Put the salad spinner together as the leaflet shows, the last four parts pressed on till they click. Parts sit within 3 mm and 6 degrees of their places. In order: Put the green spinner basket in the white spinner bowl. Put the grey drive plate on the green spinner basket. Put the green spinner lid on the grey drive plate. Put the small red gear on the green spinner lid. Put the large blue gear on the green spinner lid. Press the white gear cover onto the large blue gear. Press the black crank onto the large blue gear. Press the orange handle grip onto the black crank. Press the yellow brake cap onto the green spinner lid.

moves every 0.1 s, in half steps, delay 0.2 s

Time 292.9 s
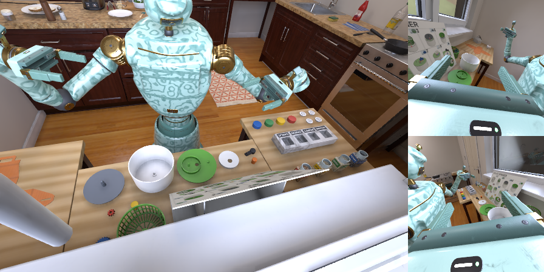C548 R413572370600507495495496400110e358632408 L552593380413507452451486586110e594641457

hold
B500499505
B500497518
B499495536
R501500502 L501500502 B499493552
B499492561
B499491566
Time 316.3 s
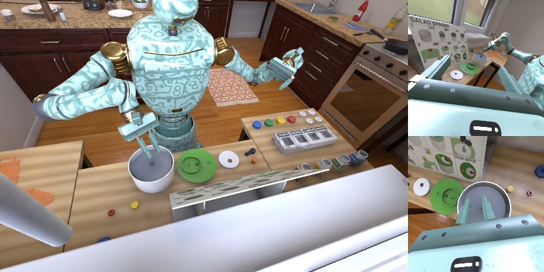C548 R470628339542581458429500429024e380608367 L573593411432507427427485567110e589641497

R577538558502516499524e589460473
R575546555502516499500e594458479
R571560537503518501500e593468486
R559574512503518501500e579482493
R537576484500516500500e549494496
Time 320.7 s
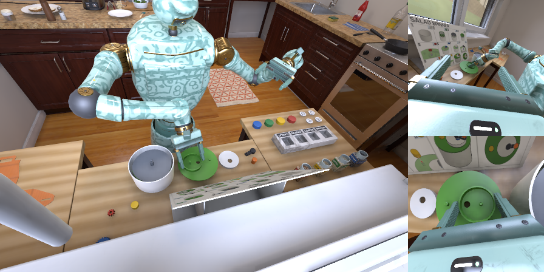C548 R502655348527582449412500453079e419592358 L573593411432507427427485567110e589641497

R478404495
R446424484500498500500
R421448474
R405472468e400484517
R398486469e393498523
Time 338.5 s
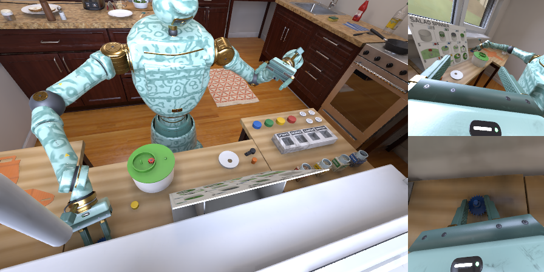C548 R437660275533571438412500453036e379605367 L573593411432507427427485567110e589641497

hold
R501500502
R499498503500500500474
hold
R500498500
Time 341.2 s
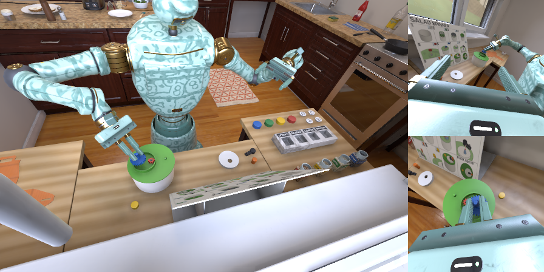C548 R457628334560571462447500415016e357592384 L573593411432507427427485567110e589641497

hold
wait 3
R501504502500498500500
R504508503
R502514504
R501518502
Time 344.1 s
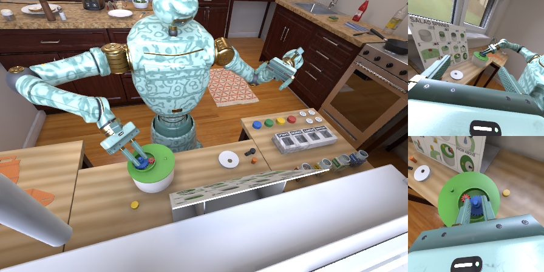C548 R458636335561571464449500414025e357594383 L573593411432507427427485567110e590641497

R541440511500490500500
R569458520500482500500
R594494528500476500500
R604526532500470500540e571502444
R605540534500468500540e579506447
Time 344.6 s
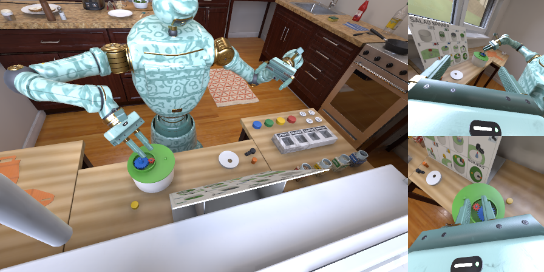C548 R466625337563571468455500411025e363591378 L573593411432507427427485567110e590641497

R601544535500470500540
R601544535500470500540
R603544535500470500539
R601544534500470500500
R601546534500468500500
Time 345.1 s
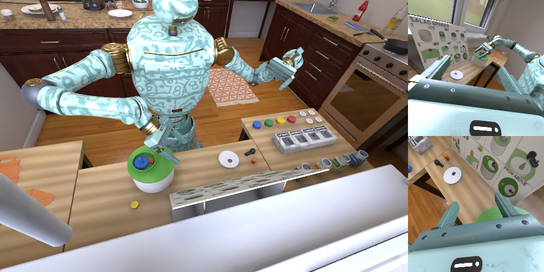C548 R494635346569571486481500402096e384593364 L573593411432507427427485567110e590641497

R601546535500468500500
R601546535500470500500
R601546534499470498500
R594544530499472498500
R585542528500474500500
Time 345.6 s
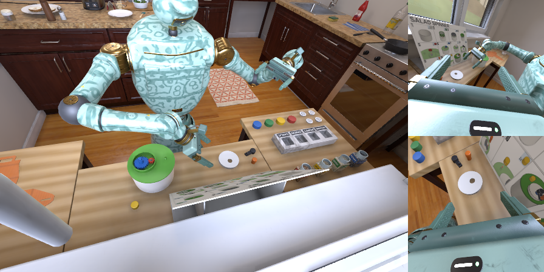C548 R521647355569572507509500400106e411601358 L573593411432507427427485567110e590641497

R566536521500480500500
R540528514499486498500
R518518505
R505508502498498501500
hold
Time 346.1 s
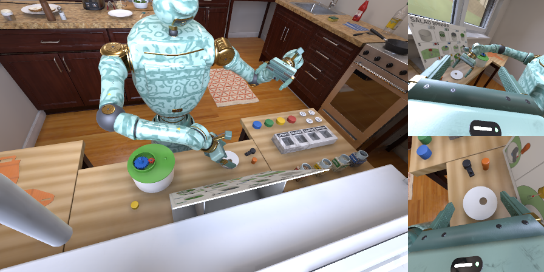C548 R540657361567571521530500405106e432609361 L574593411432507427427485567110e590641497

hold
hold
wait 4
R501508497
R504518494
R505522496
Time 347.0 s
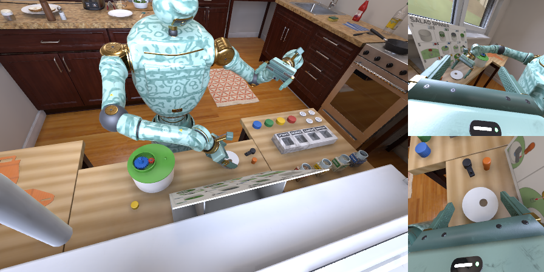C548 R541658362566572521531500405106e433609361 L573593411432507427427485567110e589641497

R506518499
hold
hold
hold
R497500499500500500492
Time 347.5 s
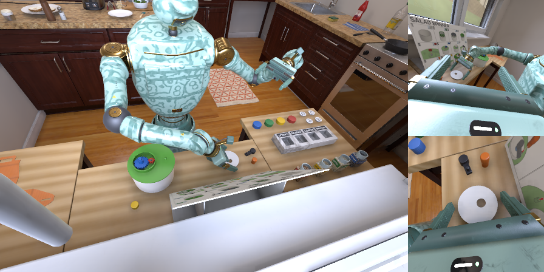C548 R542663361566572521531500405106e435612362 L573593411432507427427485567110e589641497

hold
R500500500
hold
R501500502499500498460
R498500501499500498460
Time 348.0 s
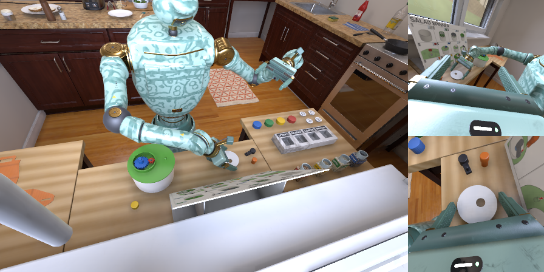C548 R542663361566572521531500405098e435612362 L573593411432507427427485567110e589641497

R498500501500500500490
R498500501500500500490
R501500502500500500490
hold
hold
hold
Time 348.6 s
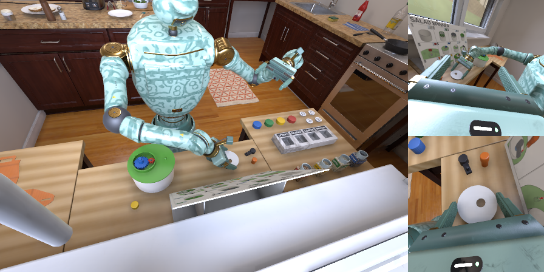C548 R542663361566572521531500405087e435612362 L573593411432507427427485567110e589641497

hold
R500484500500508500500
R499464498500516500500
R498438496500524500500
R497422495500532500500
R489418492500538500500
R478426491500540500500e473432491
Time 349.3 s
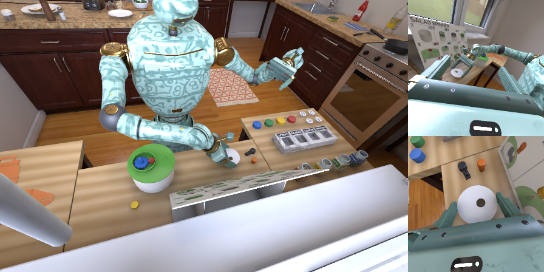C548 R542656360568572514521500402087e433607360 L573593411432507427427485567110e589641497

R464436486502540499500e465440492
R452446483502540499500
R439458479500542500500
R427470478500540500500
R416478474500540500500
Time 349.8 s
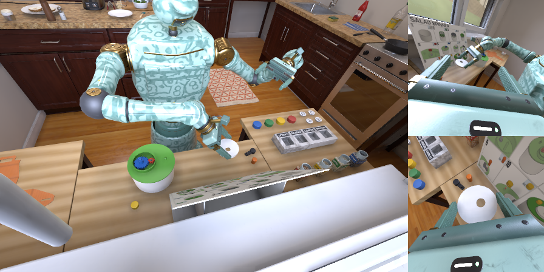C548 R535638357569571490485500401087e425591358 L573593411432507427427485567110e590641497

R409486473500540500500
R406488472500540500500
R406488472503540501500
R405488473503542501500e439478512
R403490474501542502500e443476514
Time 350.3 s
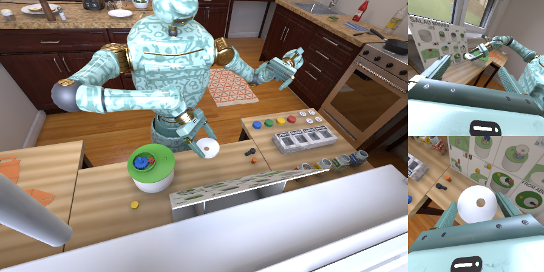C548 R513632350561571465451500413087e408586358 L573593411432507427427485567110e590641497

R403488474501542502500e443480516
R403490474501540502500e444484518
R403490474501540502500e445484520
R403490474501542502500e448484521
R404492475503542501500e453486523
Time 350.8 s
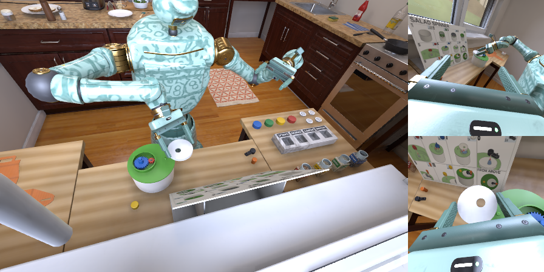C548 R488628343545571446423500437087e392581362 L573593411432507427427485567110e589641497

R407494478502540499500
R418498482501536502500
R437504484501532502500
R462512490501524502500
R480516496501516502500
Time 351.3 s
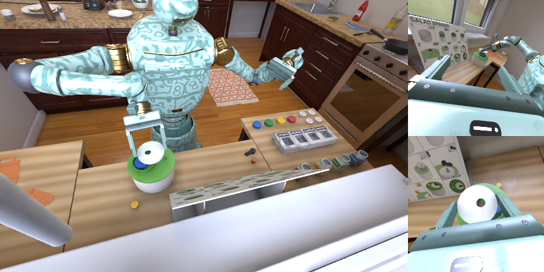C548 R464626337524571434406501467087e379579368 L573593411432507427427485567110e589641497

R493510499
hold
hold
hold
hold
hold
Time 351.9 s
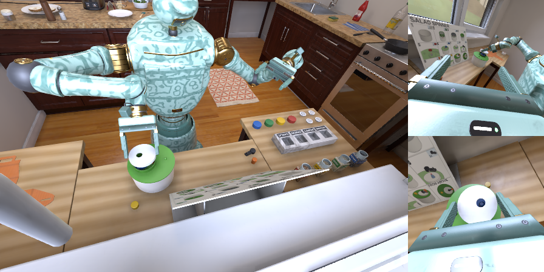C548 R459629335514572432402500479087e379579368 L573593411432507427427485567110e589641497

R498504501
R499510498
R499524498
R500534500
R500530500497500499500
R500520500
R499516503500500500500
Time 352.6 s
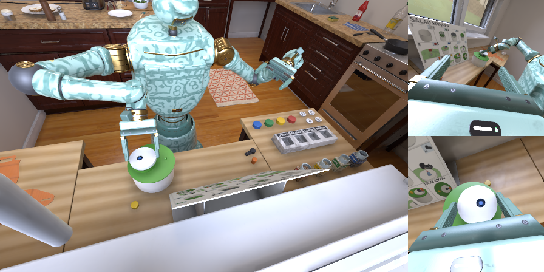C548 R459633335514572432402500479087e379581368 L573593411432507427427485567110e589641497

R499516503
R498514501
hold
hold
R498494501
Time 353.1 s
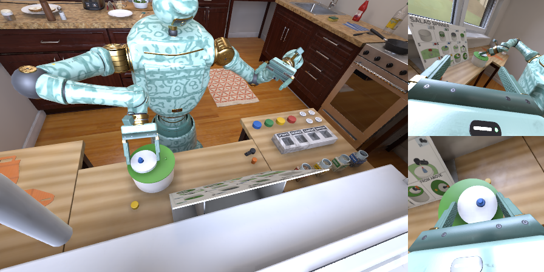C548 R459637335515571431402500479087e380583367 L573593411432507427427485567110e589641497

R498484501
R500478500
R501480502
R501488502
hold
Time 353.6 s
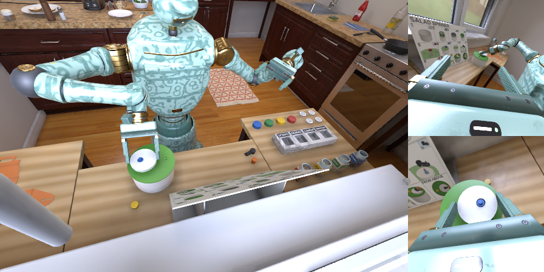C548 R459635335515571431402500479087e379582367 L573593411432507427427485567110e589641497

hold
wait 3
R498498501497502499500
R498498501496504497500
R500502500
R500508500e506496499
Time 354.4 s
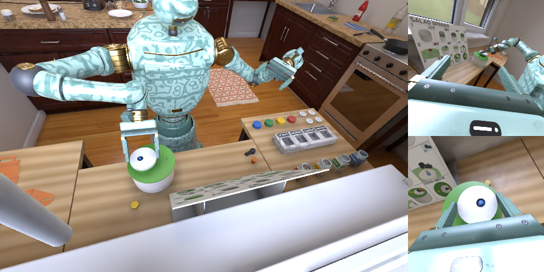C548 R459633335514571431402500480087e379582368 L573593411432507427427485567110e589641497

R500512500e504488500
R498514501e504492500
R498514501e509488500
R500514500e506490499
R501506502
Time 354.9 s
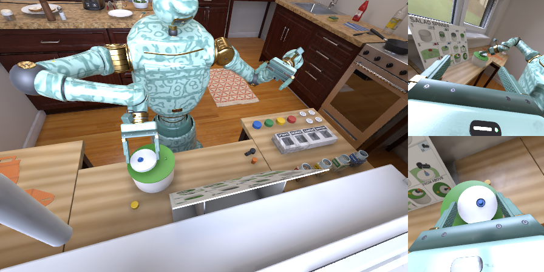C548 R459636335514570430402501481087e380580367 L573593411432507427427485567110e589641497

hold
hold
R500510500e506494499
R501518497e508490498
R501524497e510492497
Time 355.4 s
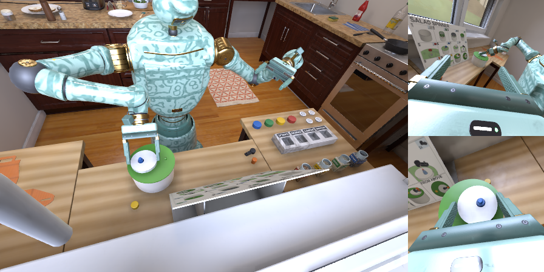C548 R459637335514570429402500481087e381579367 L573593411432507427427485567110e589641497

R500530496503500501500e512490497
hold
hold
R502516499
R500506500
